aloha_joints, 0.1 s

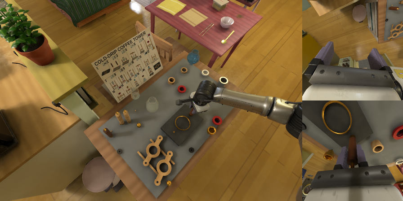R joints 51 53 -80 98 -117 72 135, 464 -314 126, 0 0 -100, 100 4 0, 23. L joints 22 112 -8 115 115 -95 21, 331 498 570, 0 0 -100, 0 -100 0, 94. Torso joints 750. Base. Head -15 63. Camera 221 -16 838, 43 -11 -89, -25 -97 0
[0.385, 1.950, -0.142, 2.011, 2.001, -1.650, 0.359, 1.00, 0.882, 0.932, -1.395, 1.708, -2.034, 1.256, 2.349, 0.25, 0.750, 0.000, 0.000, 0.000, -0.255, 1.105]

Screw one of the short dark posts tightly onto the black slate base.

[0.384, 1.950, -0.141, 2.010, 2.002, -1.650, 0.358, 1.00, 0.830, 0.923, -1.321, 1.702, -2.054, 1.285, 2.790, 0.41, 0.749, 0.000, 0.000, 0.000, -0.252, 1.105]
